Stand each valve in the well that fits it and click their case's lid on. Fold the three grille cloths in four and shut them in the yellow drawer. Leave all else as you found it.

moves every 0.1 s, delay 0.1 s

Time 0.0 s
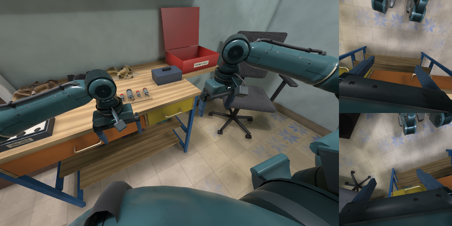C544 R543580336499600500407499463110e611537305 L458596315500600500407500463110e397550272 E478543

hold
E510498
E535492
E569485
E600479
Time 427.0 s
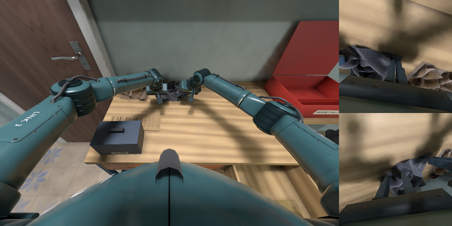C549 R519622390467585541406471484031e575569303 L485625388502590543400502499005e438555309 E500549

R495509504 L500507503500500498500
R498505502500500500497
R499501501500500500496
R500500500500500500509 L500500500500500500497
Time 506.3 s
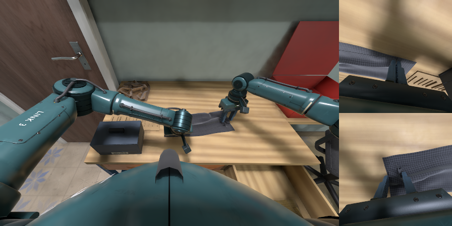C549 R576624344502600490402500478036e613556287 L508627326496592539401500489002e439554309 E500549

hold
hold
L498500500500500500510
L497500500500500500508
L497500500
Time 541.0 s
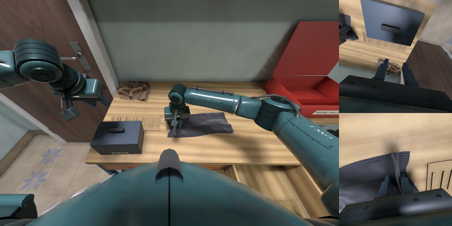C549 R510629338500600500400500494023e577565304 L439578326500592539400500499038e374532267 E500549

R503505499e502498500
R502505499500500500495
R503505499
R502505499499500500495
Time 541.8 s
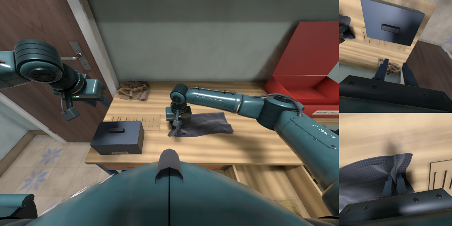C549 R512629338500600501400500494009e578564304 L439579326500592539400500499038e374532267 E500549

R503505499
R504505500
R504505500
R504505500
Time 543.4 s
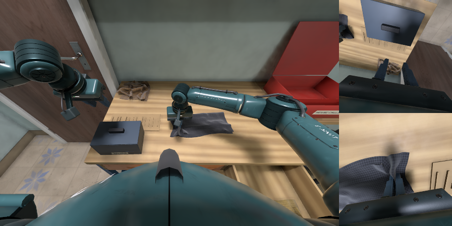C549 R513627337500600499400500494004e579564304 L439579326500592539400500499038e374532266 E500549

R499486500
R499486500
R501486500
R502486500
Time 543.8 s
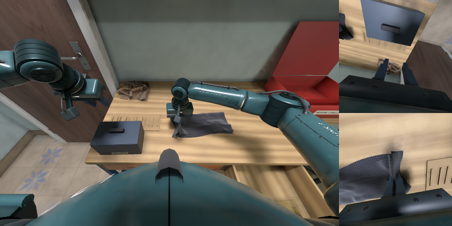C549 R513621337500600500400500494004e580561305 L439579326500592539400500499038e374532266 E500549

R503487501
R503487501
R504487500
R504488500
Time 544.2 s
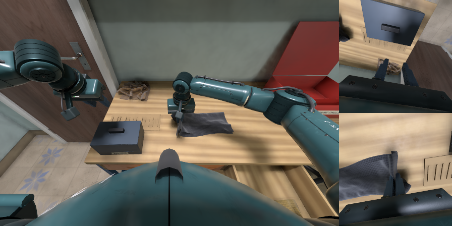C549 R514615337500600500400500494004e582559305 L439579326500592539400500499038e374532266 E500549

R503490501
R502492501
R501495500
R501498500
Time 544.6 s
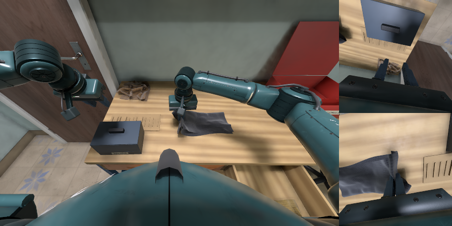C549 R515612338500600500400500494004e583557305 L439579326500592539400500499038e374532266 E500549

hold
hold
R500500500
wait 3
R502499500500500501500
R505498500500500502500
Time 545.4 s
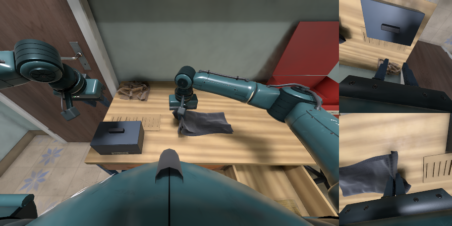C549 R515612338500600499400500494004e583557305 L439579326500592539400500499038e374532266 E500549

R508497501500500504500
R510495501500500506500
R512494501500499507500
R514493501499499507500
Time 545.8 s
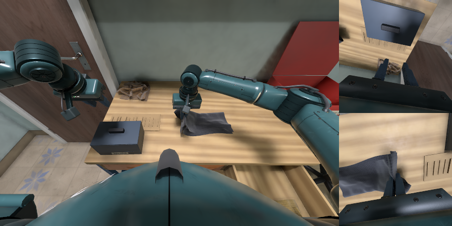C549 R519610338493600500400493494004e590557302 L439579326500592539400500499038e374532266 E500549

R514493501499499507500e520497491
R514494502499499507500e520497490
R515495502500500507500
R515496501499500507500
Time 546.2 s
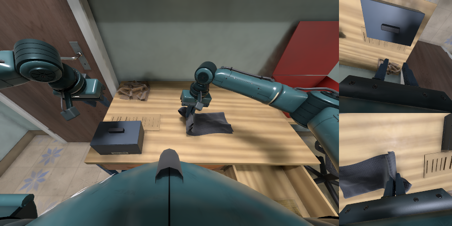C549 R525607339482598498402482493004e599556298 L439578326500592539400500499038e374532266 E500549

R515498501499500508500
R516498501499500508500
R516499501499500507500
R516500501500500507500
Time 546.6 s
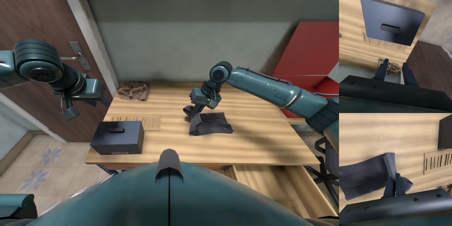C549 R532606339471596498405471493004e606557292 L439578326500592539400500499038e374532266 E500549

R516500501500500508500
R516501501499500508500
R515503501499500507500
R515504501499500507500
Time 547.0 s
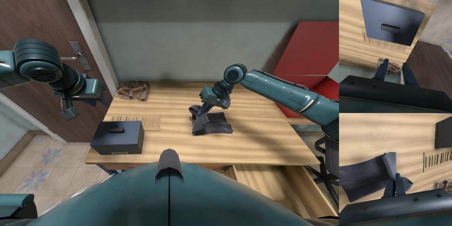C549 R539606340460592497408460493004e612559286 L439578326500592539400500499038e374532266 E500549

R515504501499500507500
R515505501500500507500
R515506501500500507500
R515506501499500507500
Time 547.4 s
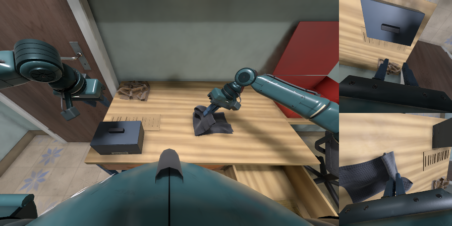C549 R546608340451587496413451493004e617560280 L439578326500592539400500499038e374532266 E500549

R515506501499500506500
R514508501500500506500
R513509501500500506500
R513510502499500505500
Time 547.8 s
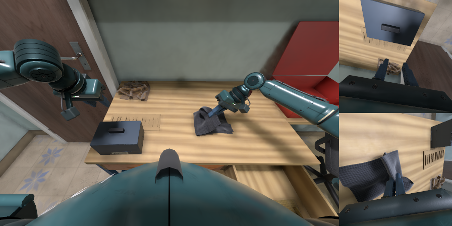C549 R552611340443582496418443494004e619562276 L439578326500592539400500499038e374532266 E500549

R512510502499500505500
R512510501500500505500
R511510500500500504500
R510509501500500503500
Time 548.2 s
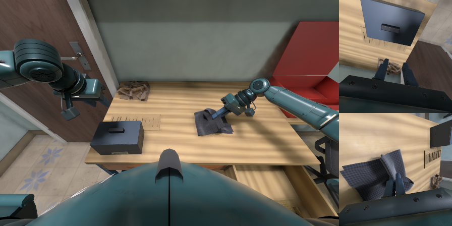C549 R558616341437577495423437494004e619564274 L439578326500592539400500499038e374532266 E500549

R507507501500500503500
R504504500
R502502500
R501501501
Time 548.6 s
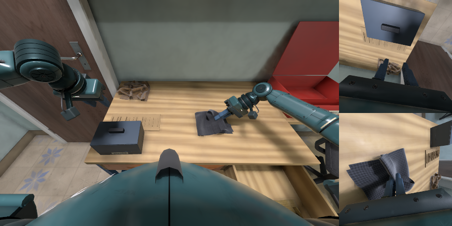C549 R560618341434575495425434494004e619565274 L439578326500592539400500499038e374532266 E500549

hold
R500500500
hold
hold
R501504500499500501500
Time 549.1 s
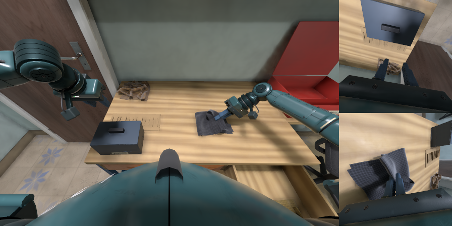C549 R560618341435575495425434494004e619565274 L439578326500592539400500499038e374532266 E500549

R502509500499500502500e499501501
R503512500500500503500
R503510500
R502506500500500501500
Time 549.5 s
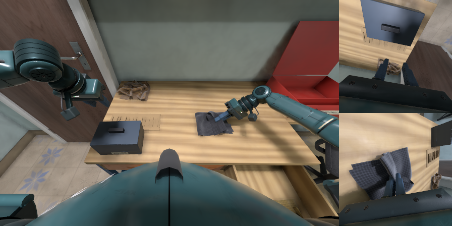C549 R562622341432573495427432494004e619566274 L439578326500592539400500499038e374532266 E500549

R500502500
hold
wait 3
R499499500500500500506
R498497500500500500518
